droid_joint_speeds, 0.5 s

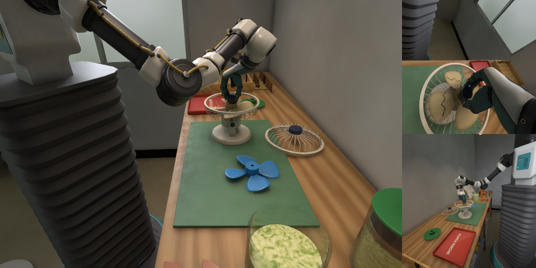R joints 22 39 89 77 -102 -71, 442 -358 177, 1 1 -100, 15 99 1, 24, tips 15 26 124, 24 66 126, 6 64 125, -10 43 56, -22 42 51. Torso joints 433. Base. Camera -258 -802 490, 66 57 -49, 63 -77 -5

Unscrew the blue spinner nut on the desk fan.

[-0.50, 0.27, 0.52, -0.19, 0.85, 1.14, 0.56, -0.004, -0.031, 0.003, 0.002, 0.026, 0.002, 0.000, 0.030, 0.001, 0.002, -0.007, 0.006, 0.001, -0.006, 0.006, 0.000, 0.000, 0.000, 0.000]
